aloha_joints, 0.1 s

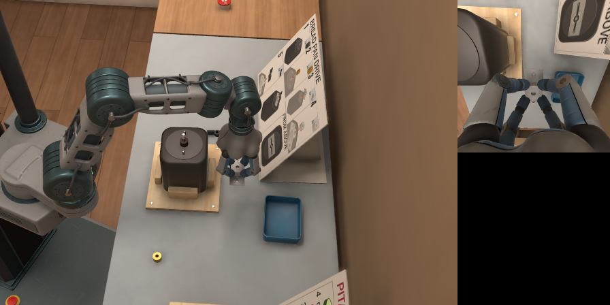R joints 8 -43 22 86 0 73 57, 561 215 161, -1 0 -100, 93 -36 -1, 28, tips 0 -24 156, 23 0 157, 0 23 157, -23 0 157. Torso joints 511. Base. Camera 860 -593 1360, -22 56 -80, 91 41 3
[0.137, -0.749, 0.376, 1.495, -0.005, 1.279, 0.989, 0.17, 0.000, -0.024, 0.156, 0.023, 0.000, 0.157, 0.000, 0.023, 0.157, -0.023, 0.000, 0.157, 0.511, 0.000, 0.000, 0.000]

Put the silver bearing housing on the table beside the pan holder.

[0.151, -0.764, 0.437, 1.567, 0.004, 1.139, 0.981, 0.08, 0.000, -0.016, 0.153, 0.007, 0.000, 0.150, 0.000, 0.009, 0.150, -0.008, 0.000, 0.150, 0.511, 0.000, 0.000, 0.000]
